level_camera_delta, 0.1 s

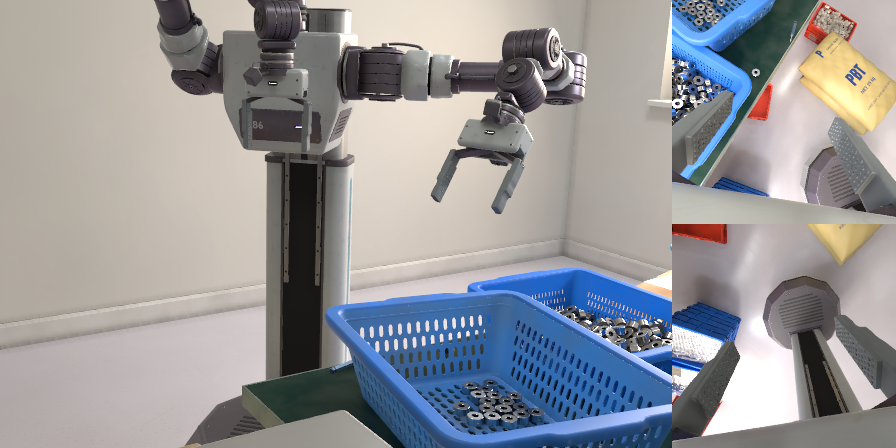R -108 204 1499, 0 100 0, -97 0 24, 104. L 219 253 1251, -43 77 -47, -75 -1 67, 104. Camera 459, 1 23 97, 100 -2 0

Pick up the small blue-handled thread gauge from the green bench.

R500500500500500500500 L492494494497503498500
